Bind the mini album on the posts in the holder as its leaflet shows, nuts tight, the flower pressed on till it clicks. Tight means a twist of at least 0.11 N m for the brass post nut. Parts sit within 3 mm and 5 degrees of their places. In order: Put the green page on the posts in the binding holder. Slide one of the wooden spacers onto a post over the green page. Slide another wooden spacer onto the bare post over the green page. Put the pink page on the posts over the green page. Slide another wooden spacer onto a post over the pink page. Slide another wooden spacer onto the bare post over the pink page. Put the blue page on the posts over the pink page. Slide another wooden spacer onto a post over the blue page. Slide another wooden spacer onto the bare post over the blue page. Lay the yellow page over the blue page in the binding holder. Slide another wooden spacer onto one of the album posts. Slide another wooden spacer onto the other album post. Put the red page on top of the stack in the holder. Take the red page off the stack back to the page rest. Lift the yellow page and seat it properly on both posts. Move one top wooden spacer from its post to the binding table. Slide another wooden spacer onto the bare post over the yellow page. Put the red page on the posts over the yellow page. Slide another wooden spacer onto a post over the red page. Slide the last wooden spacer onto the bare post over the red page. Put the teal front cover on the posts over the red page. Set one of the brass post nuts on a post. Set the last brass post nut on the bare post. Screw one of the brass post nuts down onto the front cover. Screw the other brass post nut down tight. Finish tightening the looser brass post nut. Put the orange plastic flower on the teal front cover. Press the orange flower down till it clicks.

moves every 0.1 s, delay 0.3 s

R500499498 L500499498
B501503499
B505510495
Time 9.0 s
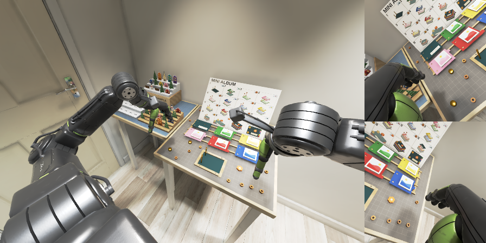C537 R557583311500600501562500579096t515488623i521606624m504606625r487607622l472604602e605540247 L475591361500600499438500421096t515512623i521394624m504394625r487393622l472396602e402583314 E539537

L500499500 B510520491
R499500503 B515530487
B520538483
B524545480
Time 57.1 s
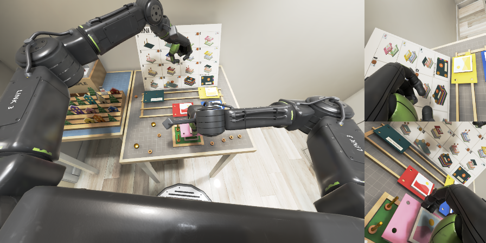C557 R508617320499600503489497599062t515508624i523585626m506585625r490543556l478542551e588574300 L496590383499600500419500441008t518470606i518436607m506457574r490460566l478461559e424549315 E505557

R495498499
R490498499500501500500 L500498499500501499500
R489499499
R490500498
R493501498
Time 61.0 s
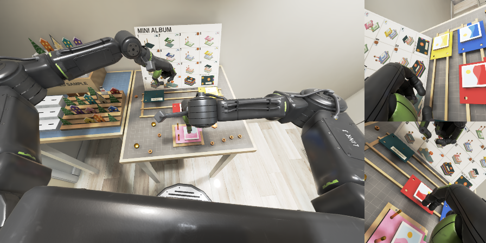C557 R503610324501600502484498599074t515502624i523591626m506591625r490541564l478539558e583569303 L479606367499600500419500442008t518470606i518436607m506457574r490460566l478461559e401555305 E505557

R501457526500488500500r500499501
R501457525500488500500
R501457525500489500500
R501458525499489501500e494477502
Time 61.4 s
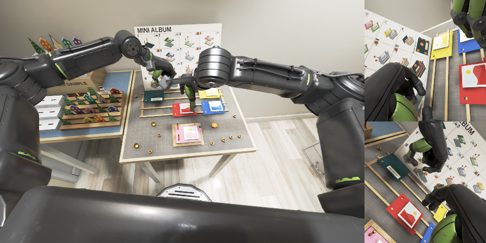C557 R503591335501600501467499594075t515502624i523591626m506591625r490541565l479539560e586558304 L479606367499600500419500442008t518470606i518436607m506457574r490460566l478461559e401555304 E505557

R501459525499489501500e493480502
R501461523500489500500
R501471517501492500500
R501481510501495500500
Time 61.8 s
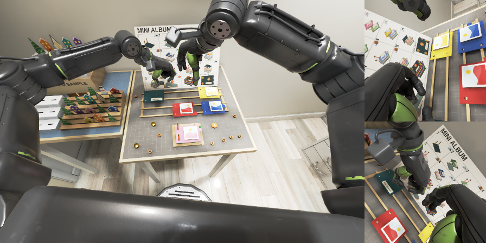C557 R503575346501600500452500588075t515502624i523591626m506591625r490540566l479539560e585548304 L479606367499600500419500442008t518470606i518436607m506457574r490460566l478461559e401555304 E505557

R501491504
hold
R501499498
hold
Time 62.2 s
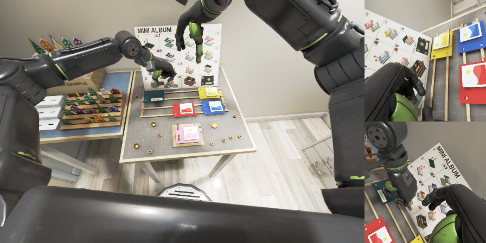C557 R503560355501600500440501580075t515502624i523591626m506591625r490540566l479539560e581542305 L479606367499600500419500442008t518470606i518436607m506457574r490460566l478461559e401555304 E505557

R503499500 L502499499t500503500i499497500
R509499504500501500500 L509501497
R518499508500502500500 L519504494
R531499515500503501500 L533508490e519500511
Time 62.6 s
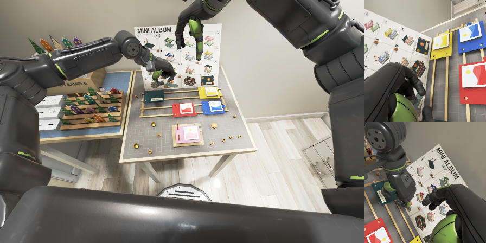C557 R503560355501600500439500580075t515502624i523591626m506591625r490540566l479539560e580542305 L479606367499600500419500442008t518470606i518436607m506457574r490460566l478461559e401555304 E505557

R540499521500504501500 L545511487500500500500e526500514
R536500518500504500500 L551512485
R523500511 L550513485
R510498505 L550511485
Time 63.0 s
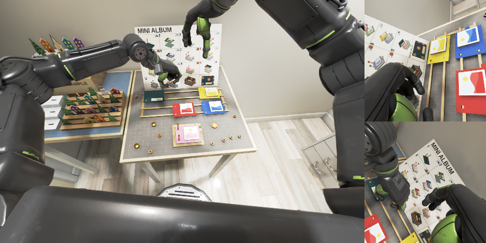C557 R511560360500600500442500581075t515502624i523591626m506591625r490540566l479539560e584543304 L487609365500600500419500442013t518473606i517434607m506457574r490460566l478461559e406556307 E505557

L550513485
L550513485e541507509
L550513485500500499500e543506507
L550512485
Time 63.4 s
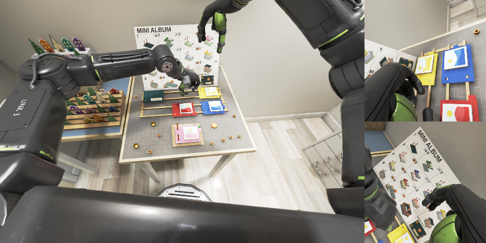C557 R521560366500600500444500583075t515502624i523591626m506591625r490540566l479539560e587544302 L509614359499600500419499442013t518473606i517434607m506457574r490460566l478461559e420558313 E505557

L550513484
L550513485
L549513485
L547514486e546519489
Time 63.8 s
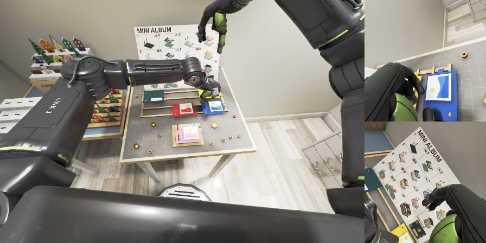C557 R521560366500600500445500583075t515502624i523591626m506591625r490540566l479539560e587544302 L529620354500600499419499442013t518473606i517433607m506457574r490460566l478461559e439561317 E505557

L543516487e544520486
R499499499 L529516491e532519487
L513515495e516520490
L502509498
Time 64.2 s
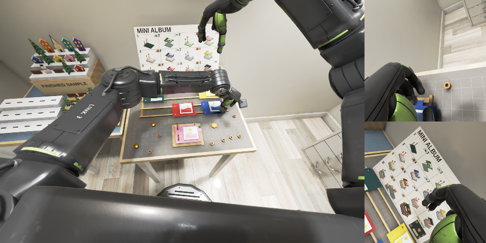C557 R521560366500600500445500583075t515502624i523591626m506591625r490540566l479539560e587544303 L554627347500600499419499442013t518473606i517433607m506457574r490460566l478461559e460568315 E505557

hold
hold
L499499499
hold
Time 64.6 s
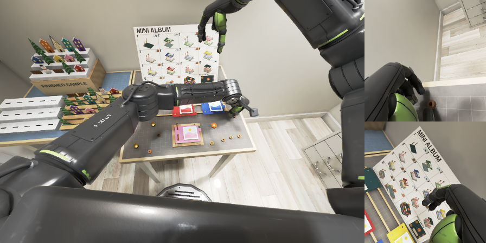C557 R521560366500600500445500583075t515502624i523591626m506591625r490540566l479539560e587544303 L562633345500600499419499442013t518473606i517433607m506457574r490460566l478461559e468575311 E505557

hold
R498499499 L498499500
R497499499
L498499499500499500500
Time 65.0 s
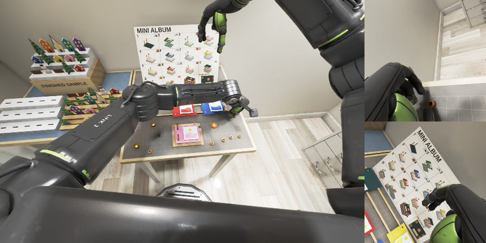C557 R521560366500600500445500583075t515502624i523591626m506591625r490540566l479539560e587544303 L562633345500600500419500442013t518473606i517433607m506457574r490460566l478461559e469575311 E505557

hold
hold
L499506500
L499513501501500500500
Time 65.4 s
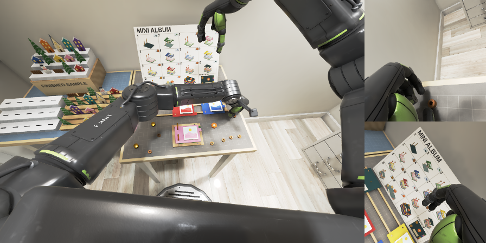C557 R521560366500600500445500583075t515502624i523591626m506591625r490540566l479539560e587544303 L562633345500600500419500441013t518473606i517433607m506457574r490460566l478461559e468575311 E505557

L499514500
L500512499
L499506499
L499501499
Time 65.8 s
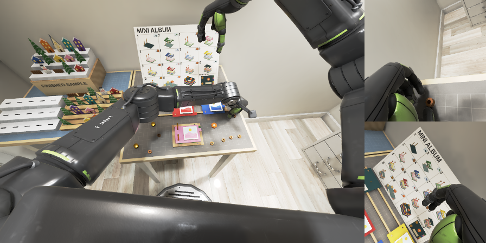C557 R521560366500600500445500583075t515502624i523591626m506591625r490540566l479539560e587544303 L562637346500600500419500441013t518473606i517433607m506457574r490460566l478461559e469576310 E505557

hold
Lt500495500i500504501
hold
Li501504500
Lt500498500i501505500
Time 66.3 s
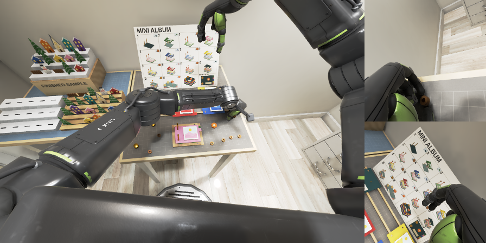C557 R521560366500600500445500583075t515502624i523591626m506591625r490540566l479539560e587544303 L562640346500600501419500441013t518473606i517434607m506457574r490460566l478461559e470578309 E505557

hold
Lt500498500i500504500
Lt500497500i500504500
Lt500500499i500501499
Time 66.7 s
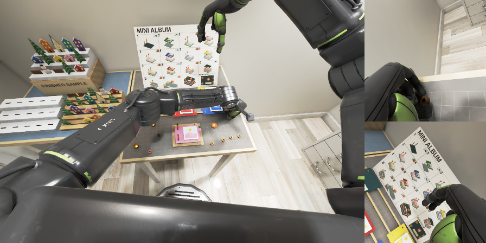C557 R521560366500600500445500583075t515502624i523591626m506591625r490540566l479539560e587544303 L562640346500600501419500441005t518468606i518439607m506457574r490460566l478461559e470578309 E505557

Lt501498498i501503498m500500498r500499498l501500499
Lt501496497i501505497m500500497r500500497l501500497
L499498499m500500497r500500497
L499494499t500495498i501506498m500500497r500500497l501500498
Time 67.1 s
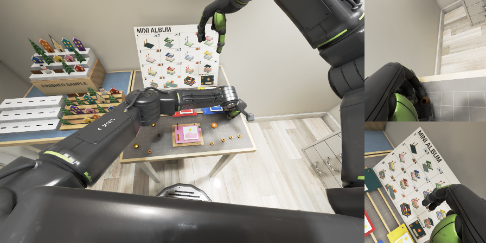C557 R521560366500600500445500583075t515502624i523591626m506591625r490540566l479539560e587544303 L562640346500600501419500441004t517467606i518441607m507457574r490460566l478461559e470578309 E505557

L498489499m500500497r500500497l501499498
L492484497m500500497r500500497l500500498
L484481495500499500500m500500497r500500497l500500498
L470482492500495500500
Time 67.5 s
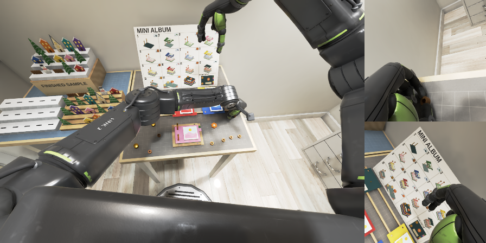C557 R521560366500600500445500583075t515502624i523591626m506591625r490540566l479539560e587544303 L562639346500600501419500441002t518466606i519442607m507457570r490460562l479460556e470578309 E505557

L457486487500491500500m500500497r500499497l500499498
L451487486500489500500e452495508
L450487486499489500500e453494505
L450488485499490500500m500499498r500499499l500499499e455497501
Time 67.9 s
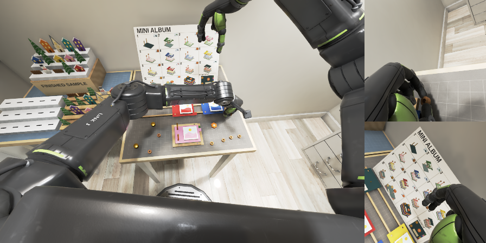C557 R521560366500600500445500583075t515502624i523591626m506591625r490540566l479539560e587544303 L552632343500600501423501437002t518466606i519442608m507457566r490460559l479460554e460575313 E505557

L450489485499490500500e455497498
L450488486499490501500e456495496
L450488486499491501500m500499499r500499499l500500499e457496493
L450488485499491501500e457493491
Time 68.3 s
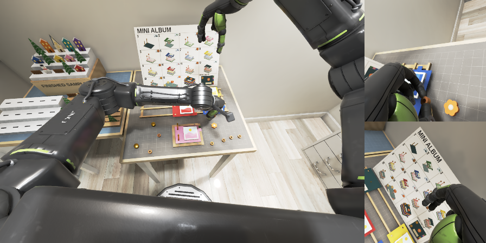C557 R521560366500600500445500583075t515502624i523591626m506591625r490540566l479539560e587544303 L531627337501600501434501425003t518466606i519442608m507456563r490459557l478459552e439574315 E505557

L450488485500490501500
L452489487500489501500
L457491488499489500500
L468496490499493500500
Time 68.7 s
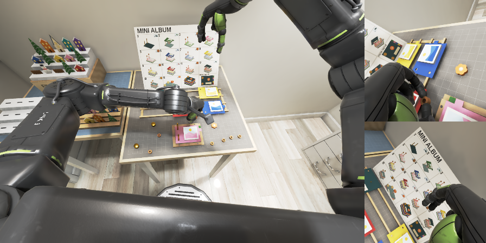C557 R521560366500600500445500583075t515502624i523591626m506591625r490540566l479539560e587544303 L509622330501600501445501416003t518466606i519442608m507455562r490458556l478458551e420572311 E505557

L480500494
L491501497
hold
hold
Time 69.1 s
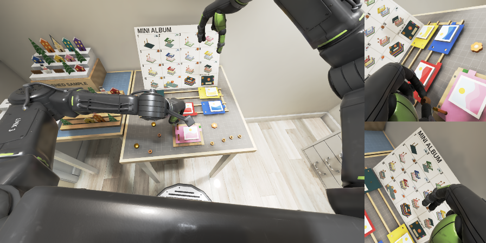C557 R521560366500600500445500583075t515502624i523591626m506591625r490540566l479539560e588544303 L493619326501600501456501410003t518466606i519442608m507455562r490458556l478458551e405571305 E505557

hold
hold
hold
hold
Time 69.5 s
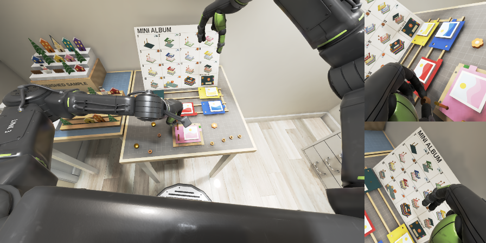C557 R521560366500600500445500583075t515502624i523591626m506591625r490540566l479539560e587544303 L491619325501600500456501410003t518466606i519442608m507455562r490458556l478458551e403571303 E505557

hold
R501499498
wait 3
L502501498
L503503497
L503505497
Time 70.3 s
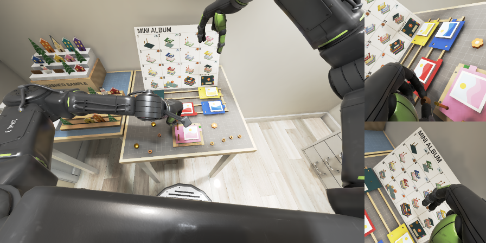C557 R521560366500600500445500583075t515502624i523591626m506591625r490540566l479539560e588544303 L491619325500600500456501410003t518466606i519442608m507455562r490458556l478458551e403570303 E505557

L502505498
R500498499 L501505498
L501506499
L500505499e501501500
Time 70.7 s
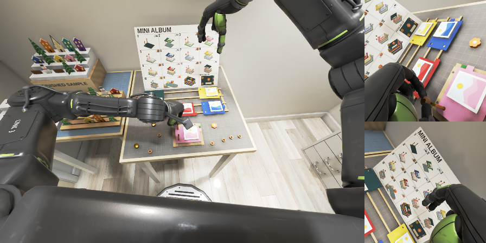C557 R521560366500600500445500583075t515502624i523591626m506591625r490540566l479539560e588544303 L493621325500600500456500410003t518466606i519442608m507455562r490458556l478458551e404572304 E505557

R500500499t500503500i500497500m500497500 L500504499e500500500
R502506498500501501500t500505500i500499500m500498500 L500503499
R504514497500503501500t500503500i500498500m500498500 L500505499
R507526495501506500500t500504500m500498500 L500510499
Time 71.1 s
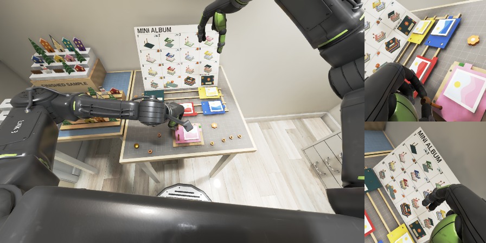C557 R521560366500600500445500583074t515502624i523591626m506591625r490540566l479539560e587544303 L493624325500600500456500410003t518466606i519442608m507455562r490458556l478458551e404573303 E505557

R509538493501509500500t500499500m500499500 L500514499
R511544493500510500500t500499500e517520491 L500518498
R511545493500510500500 L500520499e503508498
R510545493501510500500 L500516499e502505498
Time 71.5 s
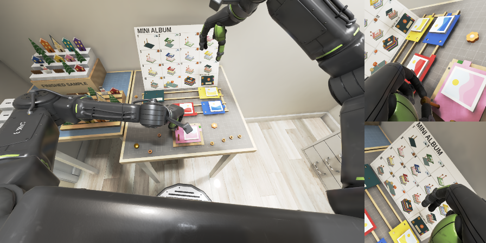C557 R523569365500600501450499587067t515507624i523589626m506588625r490540566l479539560e591548302 L493628325501600500456501410003t518466606i519442607m507455562r490458556l478458551e404574303 E505557

R510545493501510500500 L500509499t500497499
R511547492500511500500 L500504499t500499499i500502499
R511546493501511500500 Lt500501500i500499500
R510545493501510500500 L500499499t500503500i500497500
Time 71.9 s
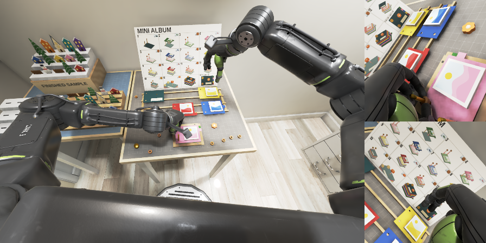C557 R527586363500600501463499593068t515505624i523589626m506588625r490540566l479539560e598557297 L493635325500600500456500410003t518466606i519442607m507455562r490458556l478458551e404578302 E505557

R510545493501510500500 L500498499t500504501i500496500
R508542494501509500500 L500491499
R507537495500508500500 L500481499t500504500i499495500m500501503r500501502l500501502
R505528496 L499469500m500502507r500501504l500501503
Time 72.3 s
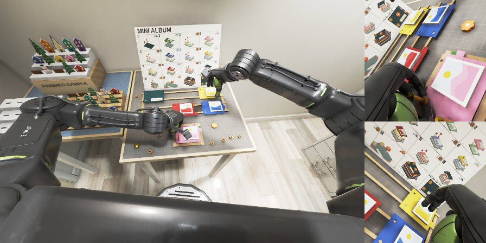C557 R533610360500600502480498598068t515505624i523589626m506588625r490540566l479539560e601568293 L493636325501600500456501410006t518468606i519439608m507455562r490458556l478458551e404579302 E505557

R502518498 L496465502500498501500m500501508l501502506
R501508499 L487479507500491501500m500501507r500501506l501500504
R500501499 L478497511500485500500m500500505l500500502
L474506509500482500500r500501505l500500502e490502493
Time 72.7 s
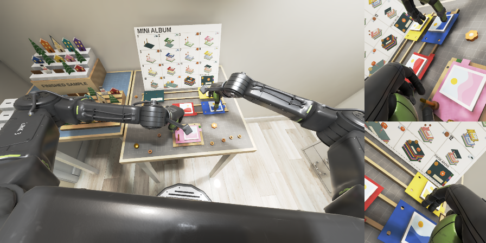C557 R535625359500600502489498599068t515505624i523589626m506588625r490540566l479539560e602576290 L492626325501600501457501410012t518472606i518434608m507457567r490459559l478460553e404575303 E505557

L474507502500481500500r500500502e491501494
R499499499 L476507490500482500500m500500501r500500502e493505493
L478508479500482500500l500500501
L482508475500482501500
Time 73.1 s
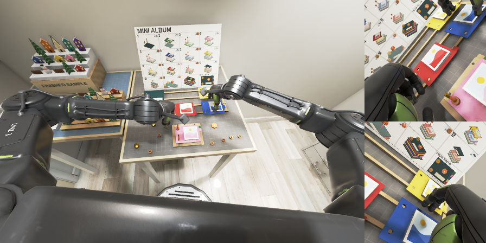C557 R536626359500600502489498599068t515505624i523589626m506588625r490540566l479539560e602577290 L483625329500600500478500402013t518473606i518434608m507457573r490460565l478460557e401573301 E505557

L485509477500485501500l501500501
L491513484500491501500l501501501
L495515490
R500499499 L498509495
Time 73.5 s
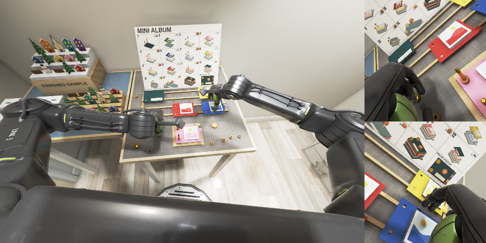C557 R535626359500600502489498599068t515505624i523589626m506588625r490540566l479539560e602577290 L475628322500600500503500400012t518473606i518434608m507457574r490460566l478460558e398577298 E505557

L499502498
hold
hold
L500506500
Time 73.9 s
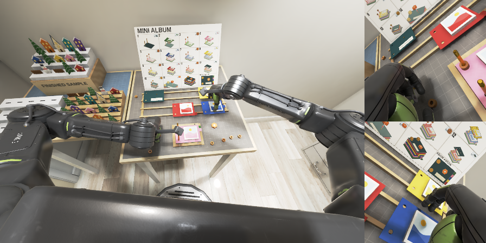C557 R535626359500600502489498599068t515505624i523589626m506588625r490540566l479539560e602577290 L472633317500600500511500401012t518473606i518434608m507457574r490460566l479461559e398581296 E505557

L499514502500500499500
L499515501
L500512500
L500507499
hold
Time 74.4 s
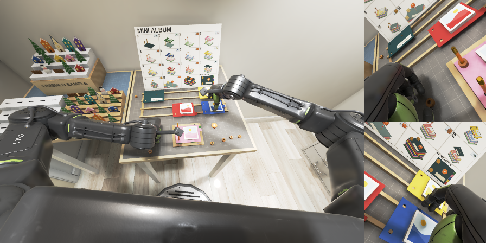C557 R535626359500600502489498599068t515505624i523589626m506588625r490540566l479539560e602577290 L472636317499600500511500401012t518473606i518434608m507457574r490460566l479461559e397582295 E505557

hold
Lt500495501i500504501
Lt500495500
Lt500496500i500505500
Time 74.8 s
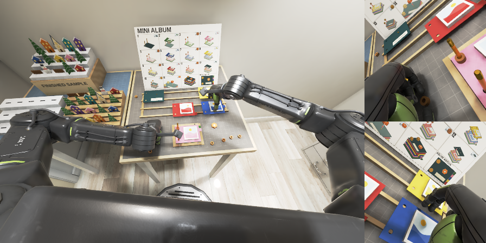C557 R535626359500600502489498599068t515505624i523589626m506588625r490540566l479539560e602577290 L472640318500600500511500401012t518473606i518434607m507457574r490460566l479461559e397584294 E505557

Lt500498500i501505500
Li501505500
Lt500498500i501505500
Lt500501499i500500499
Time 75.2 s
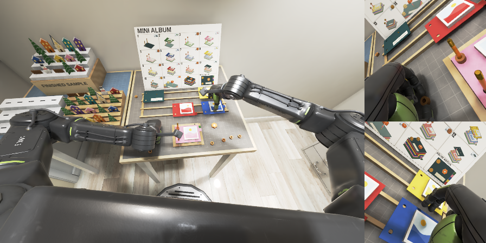C557 R535626359500600502489498599068t515505624i523589626m506588625r490540566l479539560e602577290 L472640318500600500511500401005t518468606i518439608m507457574r490460566l479461559e397584294 E505557

Lt500498498i500502498m500500498r500500498l500499499
Lt501495497i501504497m500500497r500500497l500500497
Lm500500497l501500497
Lt501495498i501506498m500500497r500500497l501500497
L501495499m500500497r500500497
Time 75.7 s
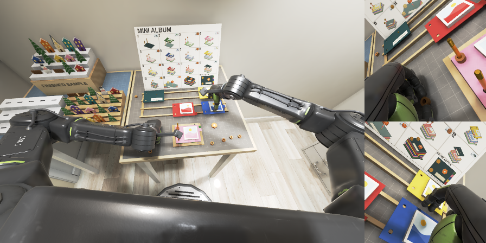C557 R535626359500600502489498599068t515505624i523589626m506588625r490540566l479539560e602577290 L472640318500600500511500401004t517468606i519441607m507457574r490460566l479461559e397584294 E505557

L501489499t500495498m500500497l500500498e501492505
L504482498m500500497r499500497l500500498e504491508
L508478497500498500500m500500497l500500498
L513478496500491500500m500500497r500499497l500499498
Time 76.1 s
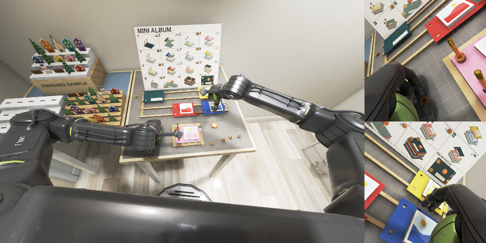C557 R535626359500600502489498599068t515505624i523589626m506588625r490540566l479539560e602577290 L472640317500600500511500401002t518466606i519442607m507457569r491460562l479461555e397584294 E505557

L517479494500485500500
L521479492499482500500m500499498r500499498l500499499e543494527
L525477491499482500500e551461539
L525475492500482500500e555441538
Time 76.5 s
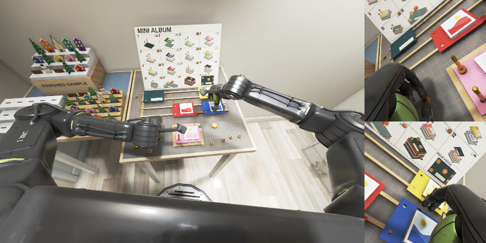C557 R535626359500600502489498599068t515505624i523589626m506588625r490540566l479539560e602577290 L475631317501600500517500401002t518466606i519442608m507457566r490460559l479460553e402582299 E505557

L523476492500481501500m500499499r500499499l500499499e551443528
L519481493500482501500e543457516
L515488494499484500500e535470507
L511499495499490500500r499499499e523480504
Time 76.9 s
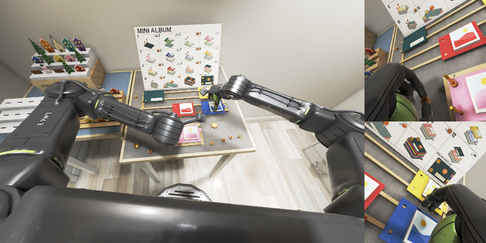C557 R535627359500600502489498599068t515505624i523589626m506588625r490540566l479539560e602577290 L485622313501600500542500409003t518466606i519442608m507456564r490459557l478459552e423569313 E505557

L507508496e515488502
L503507498
hold
hold
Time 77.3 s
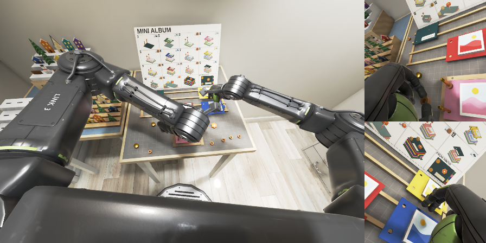C557 R535627359500600502489498599068t515505624i523589626m506588625r490540566l479539560e601577290 L491617311500600500561500421003t518466606i519442608m507455563r490458556l478458551e438555318 E505557

hold
hold
hold
L501503500e502499500
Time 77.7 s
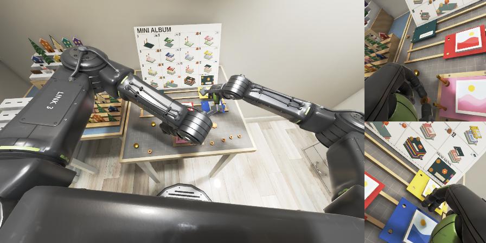C557 R535626359500600502489498599068t515505624i523589626m506588625r490540566l479539560e602577290 L493619311500600500562500421003t518466606i519442608m507455563r490458556l478458551e441554318 E505557

L502507500e506496500
L501508499e506495500
L500507499e504496500
L500505499e502499500
L499504499e500501500
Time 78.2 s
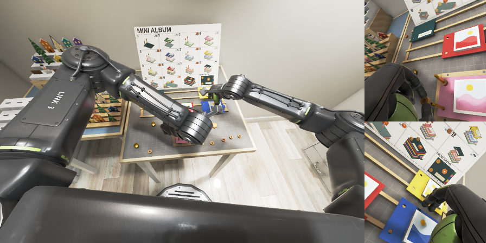C557 R535626359500600502489498599068t515505624i523589626m506588625r490540566l479539560e602577290 L493621311500600500562500421003t518466606i519442608m507455563r490458556l478458551e442553318 E505557

L499504499
L499505500
L499509499
L499515499t500496499i501507497r500499500
